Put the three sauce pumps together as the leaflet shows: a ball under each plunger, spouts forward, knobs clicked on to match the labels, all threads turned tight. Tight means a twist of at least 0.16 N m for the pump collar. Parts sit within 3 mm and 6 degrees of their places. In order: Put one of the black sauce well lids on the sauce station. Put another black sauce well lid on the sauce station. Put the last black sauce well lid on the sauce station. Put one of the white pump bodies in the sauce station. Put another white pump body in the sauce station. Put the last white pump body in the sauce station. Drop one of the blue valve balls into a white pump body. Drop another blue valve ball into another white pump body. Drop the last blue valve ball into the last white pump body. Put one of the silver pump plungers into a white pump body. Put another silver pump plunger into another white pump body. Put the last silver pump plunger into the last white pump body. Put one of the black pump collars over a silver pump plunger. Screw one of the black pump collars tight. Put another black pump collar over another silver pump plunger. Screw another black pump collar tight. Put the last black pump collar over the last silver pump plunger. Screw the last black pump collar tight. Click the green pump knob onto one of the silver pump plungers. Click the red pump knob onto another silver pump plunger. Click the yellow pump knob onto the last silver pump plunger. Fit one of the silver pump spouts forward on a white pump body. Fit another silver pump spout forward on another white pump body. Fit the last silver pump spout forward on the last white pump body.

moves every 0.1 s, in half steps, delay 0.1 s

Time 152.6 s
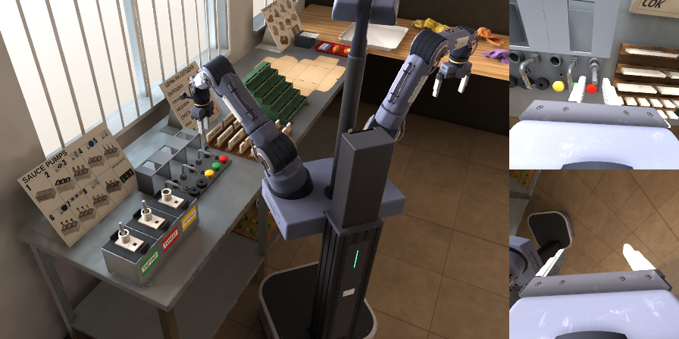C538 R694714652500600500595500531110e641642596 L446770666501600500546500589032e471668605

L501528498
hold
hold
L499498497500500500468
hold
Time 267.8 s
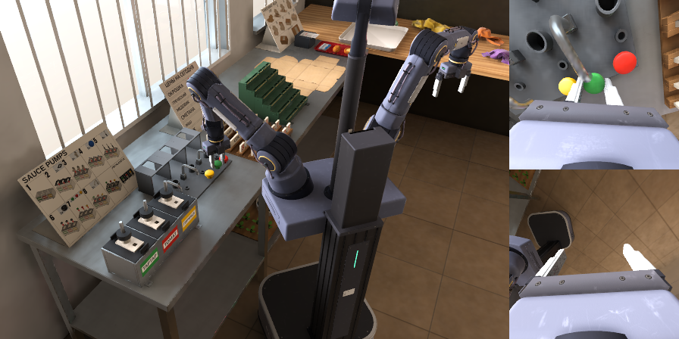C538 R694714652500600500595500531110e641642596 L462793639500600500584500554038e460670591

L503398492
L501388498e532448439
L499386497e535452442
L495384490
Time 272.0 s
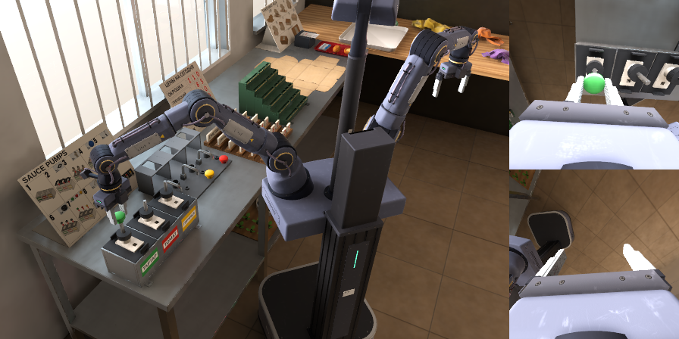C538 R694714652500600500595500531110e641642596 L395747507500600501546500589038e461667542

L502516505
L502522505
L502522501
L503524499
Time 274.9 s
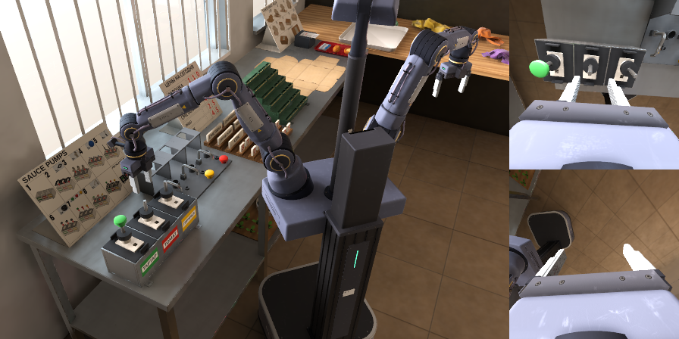C538 R694714652500600500595500531110e641642596 L410739539500600500546500589053e479650553

L549524597
L549524602500500500500
L548524599
L548524599
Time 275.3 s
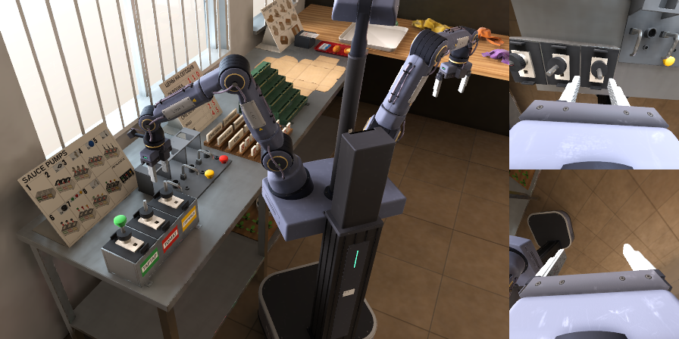C538 R694714652500600500595500531110e641642596 L420744559499600500546500589053e487646555

L548526599
L546524599
L546524599
L548524599
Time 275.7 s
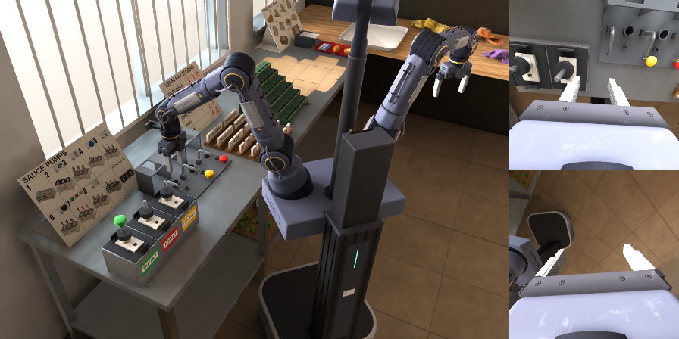C538 R694714652500600500595500531110e641642596 L430749580499600500546500589053e489645556

L548526599
L549526597
L547524597
L548524599
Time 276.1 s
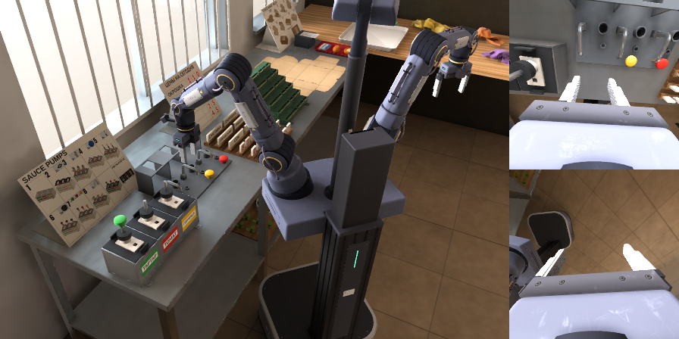C538 R694714652500600500595500531110e641642596 L440755600500600500546500589053e485646558

L547524597e457522532
L547524597
L546524599
L546524599
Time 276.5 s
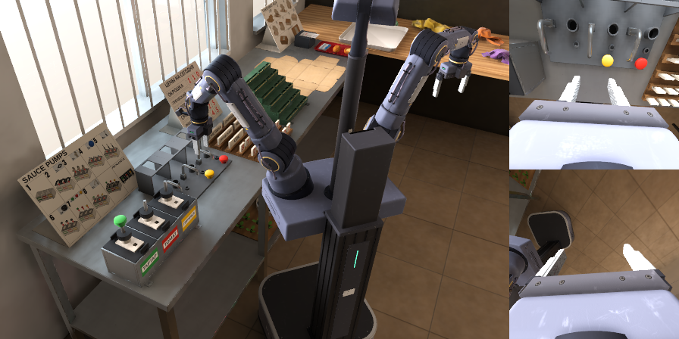C538 R694714652500600500595500531110e641642596 L450760620500600500546500589053e477650565

L549526597
L548532595
L545540592
L541554584
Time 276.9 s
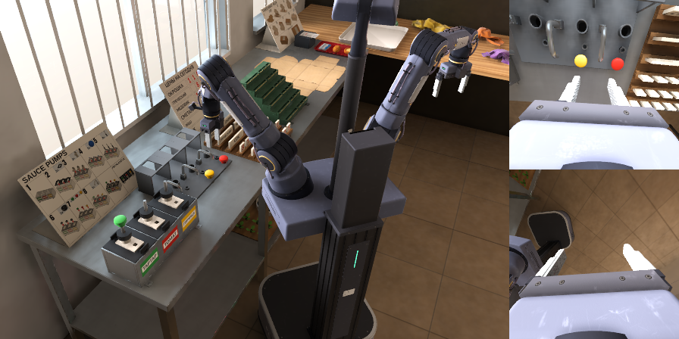C538 R694714652500600500595500531110e641642596 L461767643500600500546500589053e469659584

L535568571
L527586552
L516594533e479560567
L506582513e480552546
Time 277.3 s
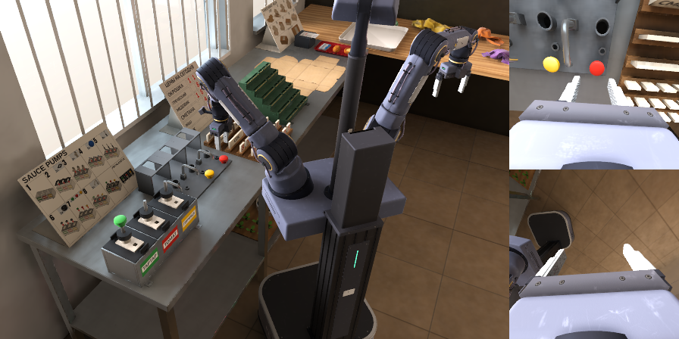C538 R694714652500600500595500531110e641642596 L466781654500600499546501589053e467666597

L503562503
L501532498
hold
L499500497
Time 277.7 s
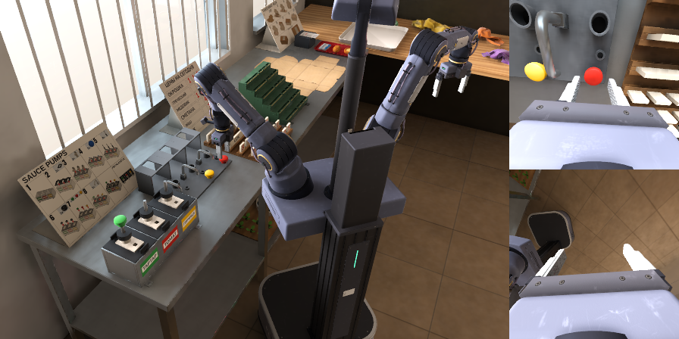C538 R694714652500600500595500531110e641641596 L467793655500600500546500589053e464675604

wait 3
L499498497
L499498496
hold
hold
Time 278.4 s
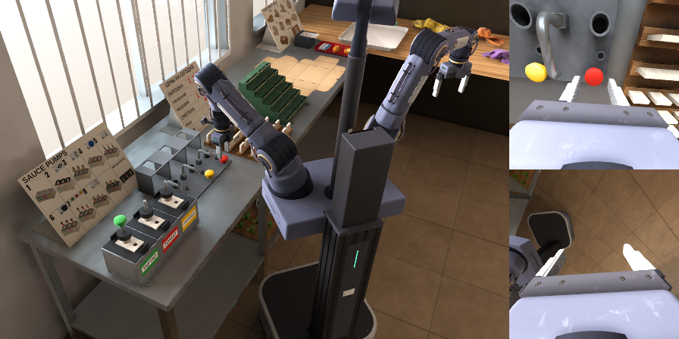C538 R694714652500600500595500531110e641642596 L467793655500600500546500589053e464674604

hold
L501512498
L501528498
L501536498
L501534498
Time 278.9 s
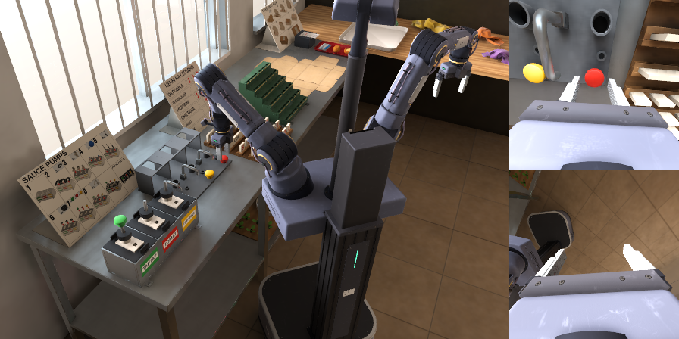C538 R694714652500600500595500531110e641642596 L467795655500600500546500589053e463676605

L501520498
hold
hold
L501498498500500500472
hold
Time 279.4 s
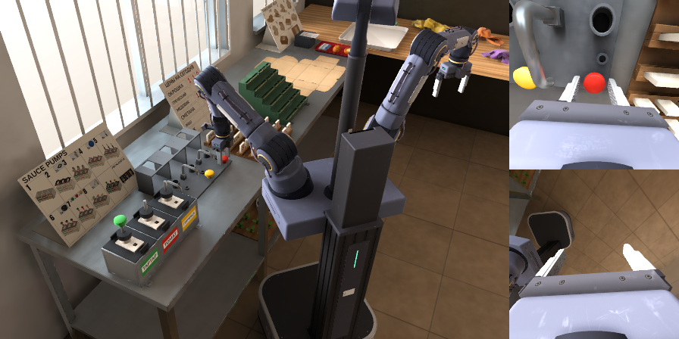C538 R694714652500600500595500531110e641641596 L467800655500600500546500589053e463679608

hold
hold
hold
hold
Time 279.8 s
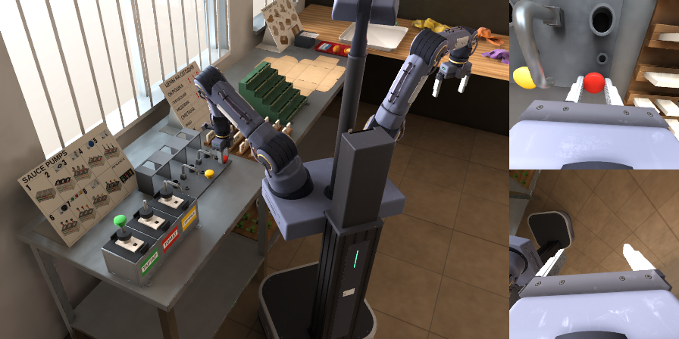C538 R694714652500600500595500531110e641642596 L467800655500600500546500589037e463679608

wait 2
L499478497
L499452497
L495422490
L490406475
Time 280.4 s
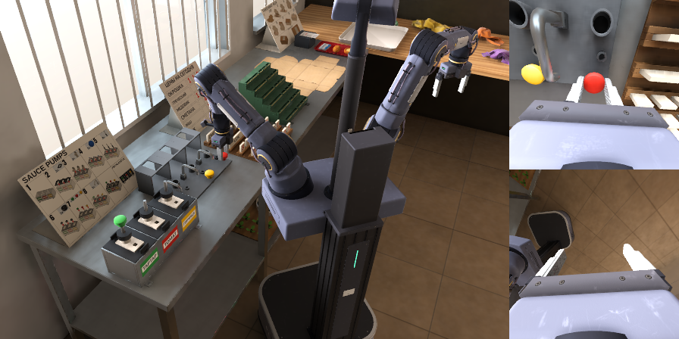C538 R694714652500600500595500531110e641641596 L467794655500600500546500589037e464676605

L478404452
L470416435
L462432419e510452410
L459444410
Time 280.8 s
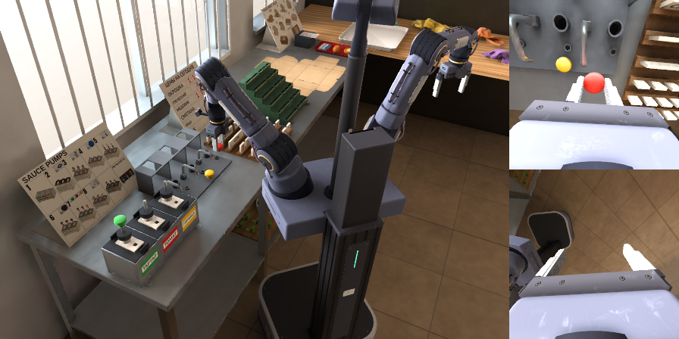C538 R694714652500600500595500531110e641642596 L462775645499600501546500589037e467663591

L457456405
L454460400
L452464399
L454464400
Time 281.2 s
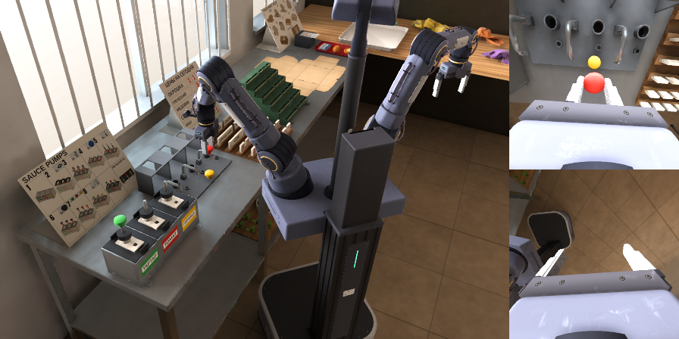C538 R694714652500600500595500531110e641641596 L453766625500600500546500589037e471655573

L454464400
L456466400
L454466400
L454464401
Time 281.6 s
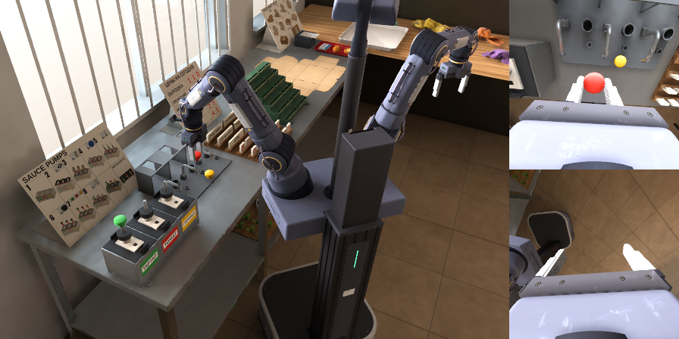C538 R694714652500600500595500531110e641641596 L443759605500600500546500589037e480649561

L452464401
L452464399
L454464400
L455464398
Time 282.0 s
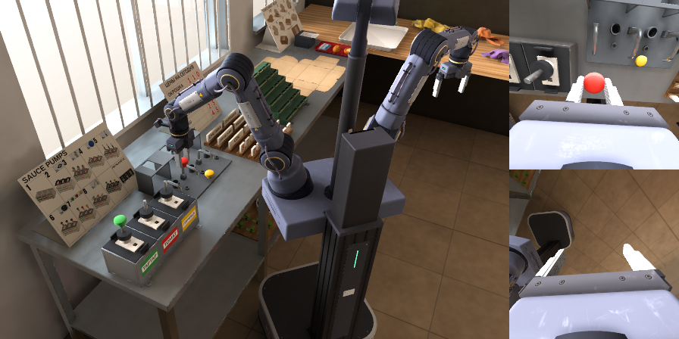C538 R694714652500600500595500531110e641641596 L433752585500600500546500589037e487645556

L454464400
L452464399
L454466401
L454466401
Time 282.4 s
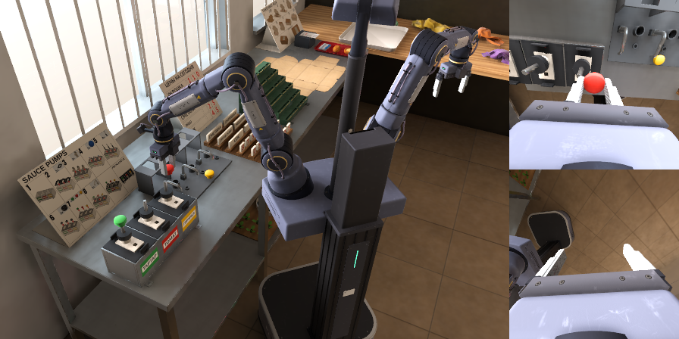C538 R694714652500600500595500531110e641641596 L424744564500600500546500589037e490644555

L454468400
L454474401
L456494402
L459518412
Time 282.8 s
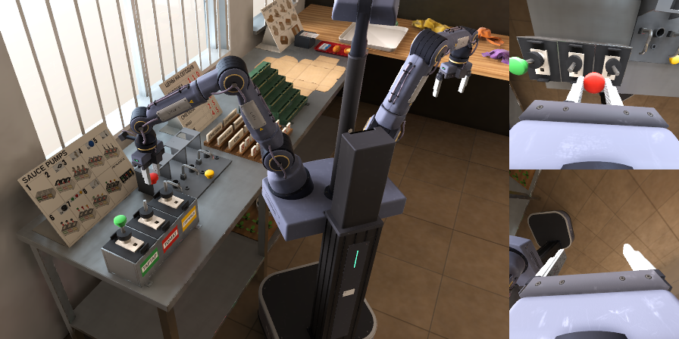C538 R694714652500600500595500531110e641641596 L414739544500600501546500589037e485646555

L473538438
L487544470e474518485
L496530492
hold
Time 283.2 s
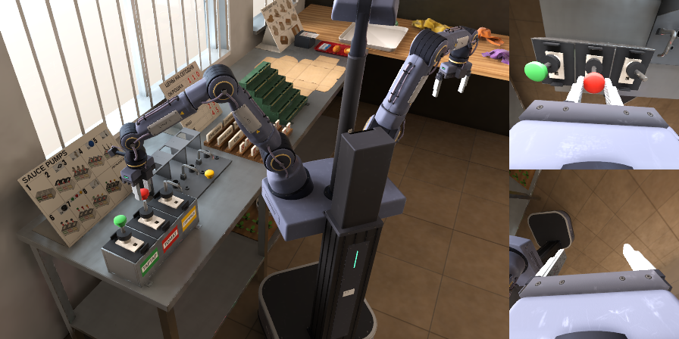C538 R694714652500600500595500531110e641641596 L409746533500600500546500589037e476651552

L501500503
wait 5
L502500501
hold
hold
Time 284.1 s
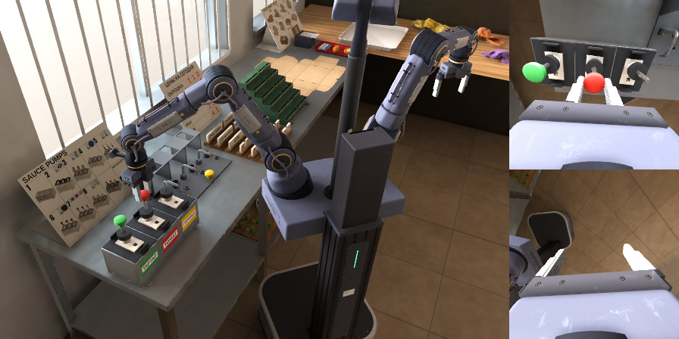C538 R694714652500600500595500531110e641641596 L409747533500600500546500589037e476652551

L500498500
L500504500
L499512502
L501520503
L500524500
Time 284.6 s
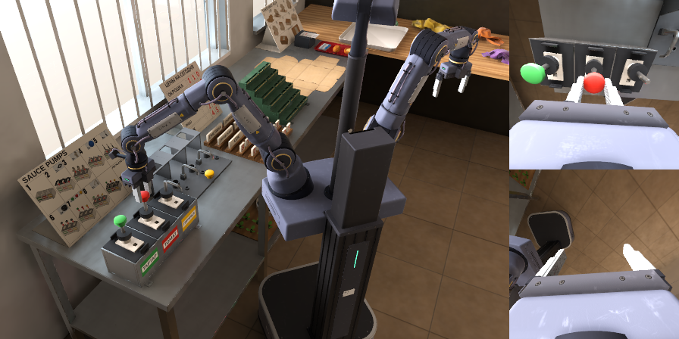C538 R694714652500600500595500531110e641641596 L409748534500600500546500589037e476652551

L501526498
L498526499
L502524501
hold
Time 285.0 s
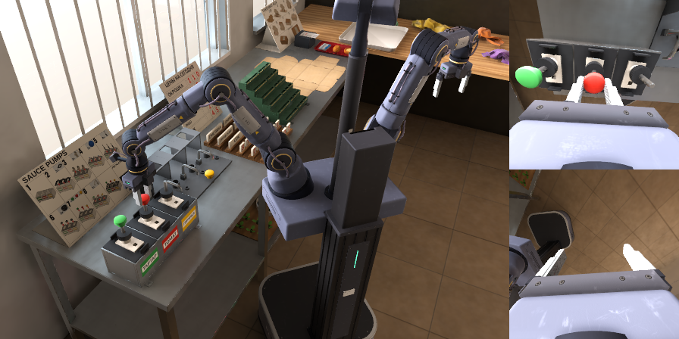C538 R695714652500600500595500531110e641641596 L409751534499600500546501589037e474653551

L502516501
L503506499
L503500499
hold
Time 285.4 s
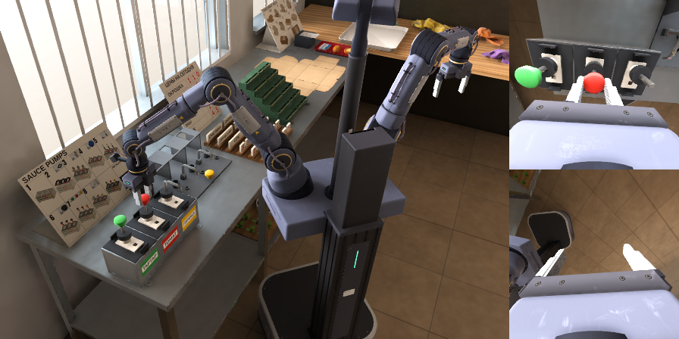C538 R694714652500600500595500531110e641641596 L409751534499600500546500589037e474653551

hold
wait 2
L500500500498500499513
hold
hold
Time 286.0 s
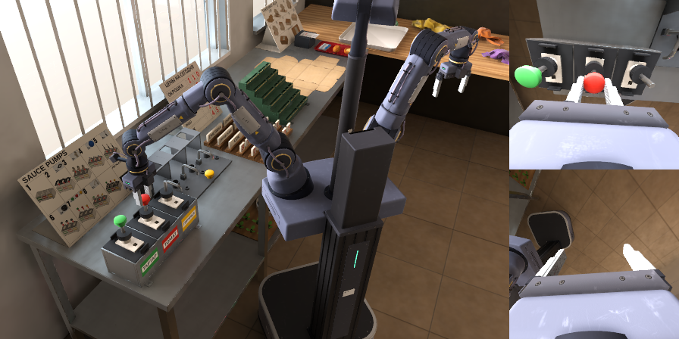C538 R694714652500600500595500531110e641641596 L409751534499600500546501589037e474653551

hold
hold
hold
L502496501
L502478501
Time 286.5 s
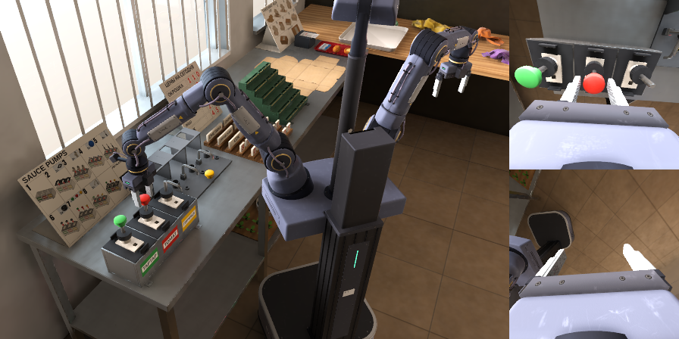C538 R694714652500600500595500531110e641641596 L409751534500600499546501589050e474653551

L503456503
L510434520
L521430543
L533456571
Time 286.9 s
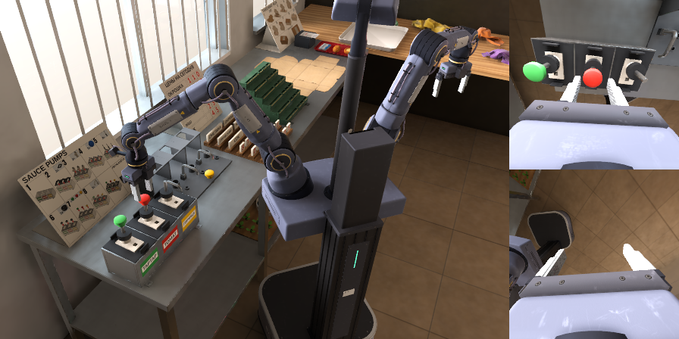C538 R694714652500600500595500531110e641641596 L410744535499600499546501589050e478650552

L543490591
L544520598
L543534595
L543540591
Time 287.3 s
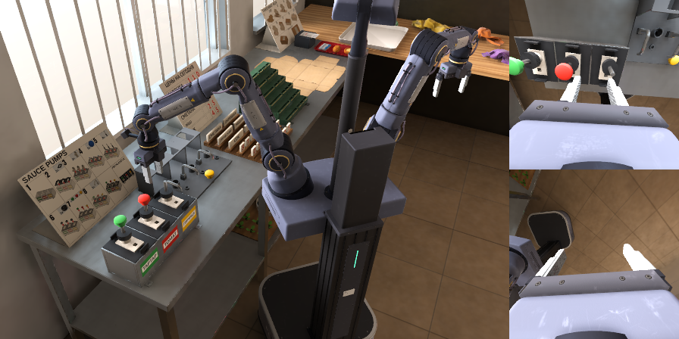C538 R694714652500600500595500531110e641641596 L417740552499600499546501589050e487645555

L543542591503500499500
L543542591
L543544591
L543544591
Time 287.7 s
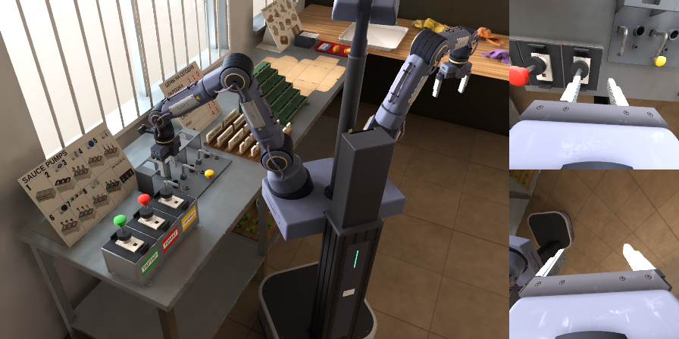C538 R694714652500600500595500531110e641641596 L426748571500600500546500589050e488645556

L541542590
L542542593
L543542591
L543542589
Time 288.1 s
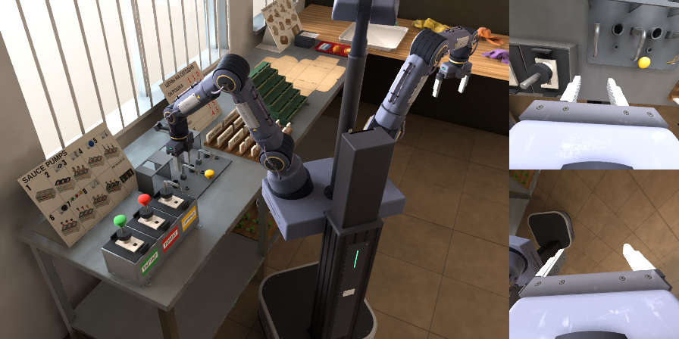C538 R694714652500600500595500531110e641641596 L436759592500600499546501589050e482647559

L545544592
L541544588e453528537
L540546588e451534544
L538556585
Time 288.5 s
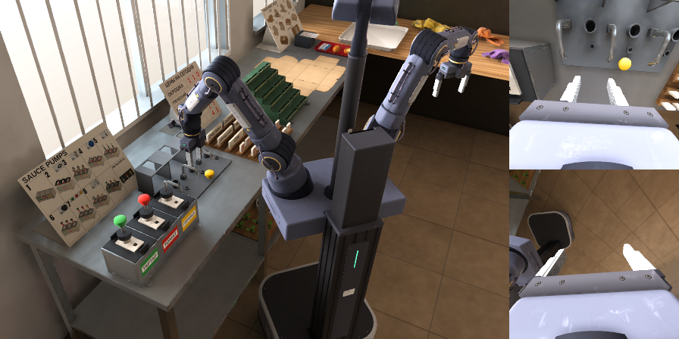C538 R694714652500600500595500531110e641641596 L444767608500600499546501589050e475651565

L536566578
L531576564
L524584548
L514574528
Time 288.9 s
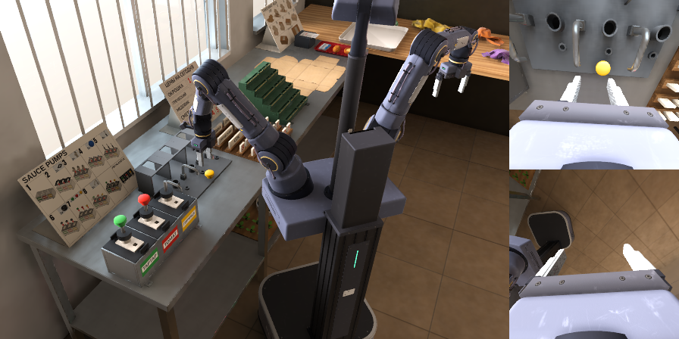C538 R694714652500600500595500531110e641641596 L451780625500600499546501589050e465660578

L507558511
L501530503
hold
hold
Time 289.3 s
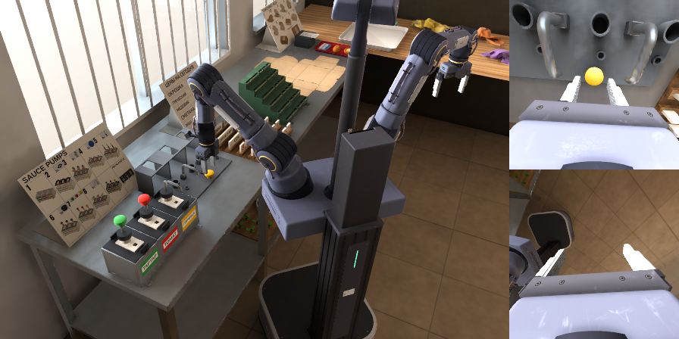C538 R694714652500600500595500531110e641641596 L453793629500600500546500589050e461668587

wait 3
L499498496
hold
hold
L501500498
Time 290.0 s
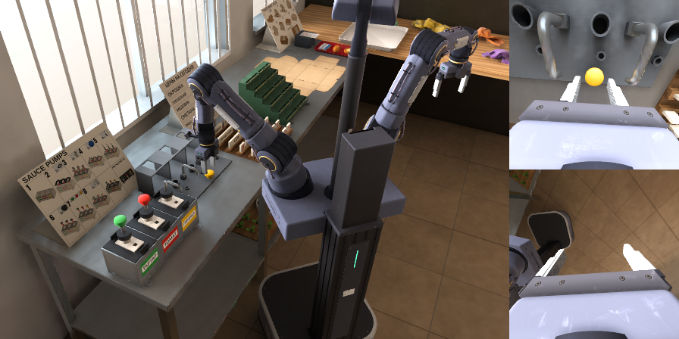C538 R694714652500600500595500531110e641641596 L453792628500600500546500589050e461668587

hold
L501502498
L503514499
L503528499
L502536501
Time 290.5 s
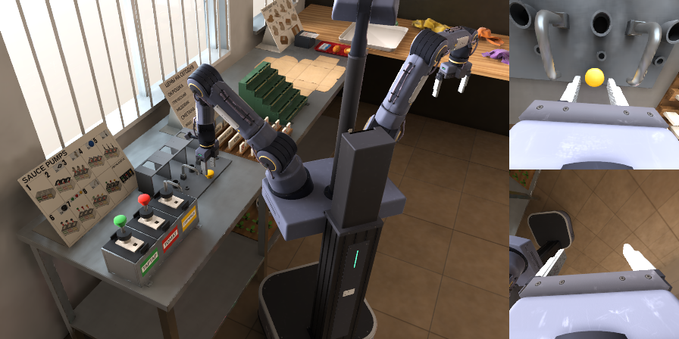C538 R694714652500600500595500531110e641641596 L453794628500600500546500589050e461668588

L500534500
L501520498
hold
hold
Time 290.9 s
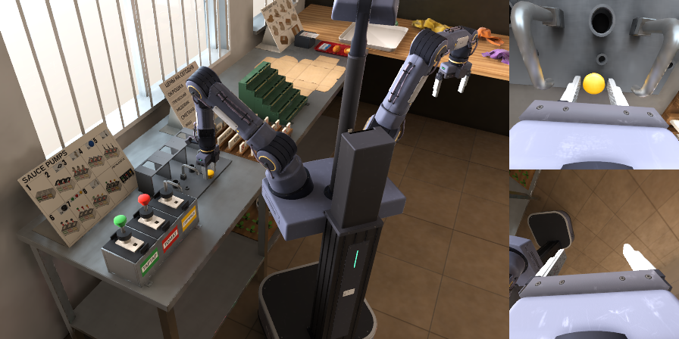C538 R694714652500600500595500531110e641641596 L453800629500600500546500589050e459672592

L501498498500500500475
hold
hold
hold
hold
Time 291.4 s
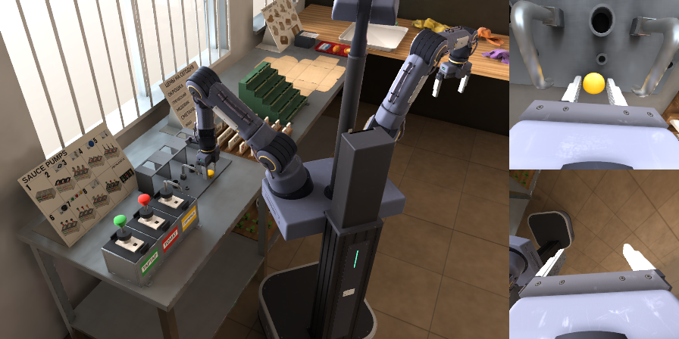C538 R694714652500600500595500531110e641641596 L453800629500600500546500589040e459672592

hold
hold
hold
L499478496
L498454493
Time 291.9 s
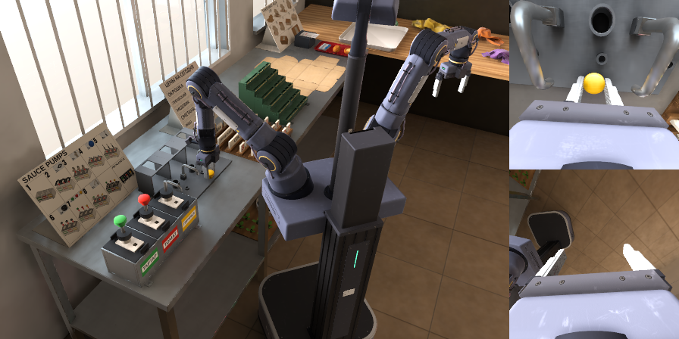C538 R694714652500600500595500531110e641641596 L453800628500600500546500589037e459672592

L495424484e520454443
L489410471
L478406452
L473416438
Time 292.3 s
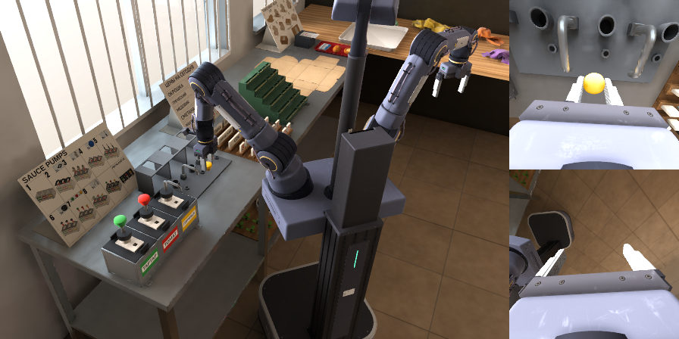C538 R694714652500600500595500531110e641642596 L452784624500600500546500589037e463664582

L467424423
L465434416
L463442411
L461448410
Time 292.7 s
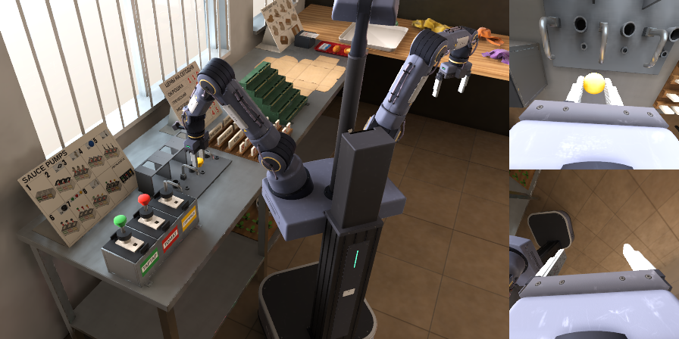C538 R694714652500600500595500531110e641642596 L444769609500600500546500589037e472654566

L462450409
L462448409
L458446407
L460448408
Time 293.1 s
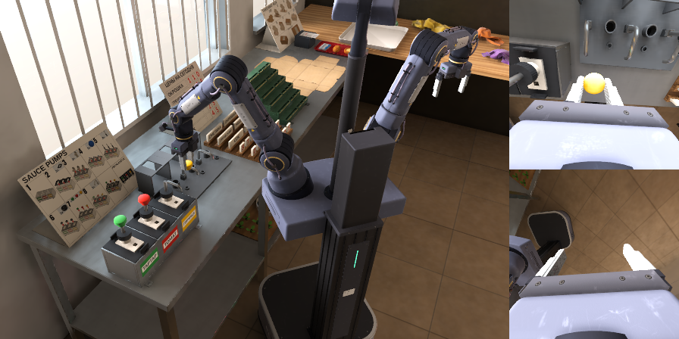C538 R694714652500600500595500531110e641642596 L436759590500600500546500589037e482647558

L458448407
L460450408
L460454408
L463462411
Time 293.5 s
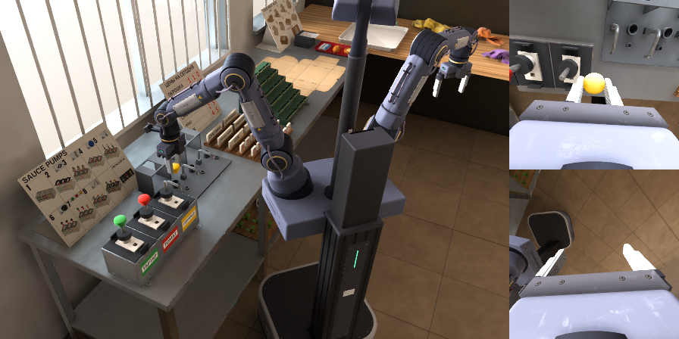C538 R694714652500600500595500531110e641642596 L428748572500600500546500589037e489645555

L471486431
L480510453
L491516478
hold
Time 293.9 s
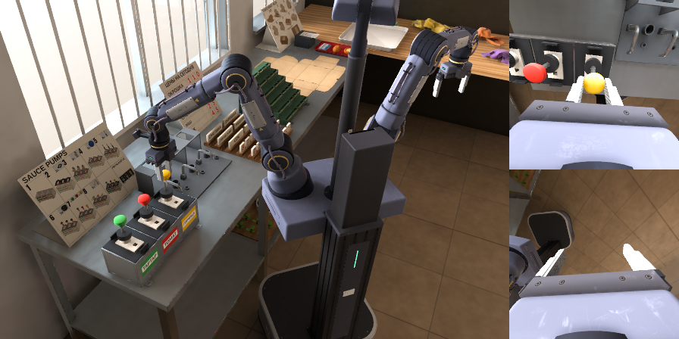C538 R694714652500600500595500531110e641642596 L422747559500600500546500589037e488645555

L500500500
hold
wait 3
L502500501
hold
